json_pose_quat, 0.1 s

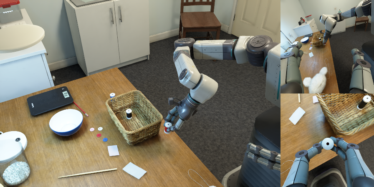R 555 -263 89, 48 -23 -84, -43 -90 0, 8, tips 0 -13 145, 12 13 147, -12 12 146. L 491 117 310, 0 -96 -26, -95 8 -29, 126, tips 0 75 145, 12 -74 147, -12 -74 147. Camera 985 351 847, -35 -71 -61, -88 47 -4
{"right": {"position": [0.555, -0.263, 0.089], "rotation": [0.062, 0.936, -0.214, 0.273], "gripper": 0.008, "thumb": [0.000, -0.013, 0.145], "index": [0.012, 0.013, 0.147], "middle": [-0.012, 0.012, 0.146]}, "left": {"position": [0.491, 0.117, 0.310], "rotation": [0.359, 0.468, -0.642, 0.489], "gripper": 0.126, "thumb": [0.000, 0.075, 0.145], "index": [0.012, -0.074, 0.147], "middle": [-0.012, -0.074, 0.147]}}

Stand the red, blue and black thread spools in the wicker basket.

{"right": {"position": [0.556, -0.263, 0.093], "rotation": [0.061, 0.937, -0.210, 0.273], "gripper": 0.000, "thumb": [0.000, -0.004, 0.142], "index": [0.012, 0.005, 0.144], "middle": [-0.012, 0.006, 0.144]}, "left": {"position": [0.491, 0.118, 0.310]}}
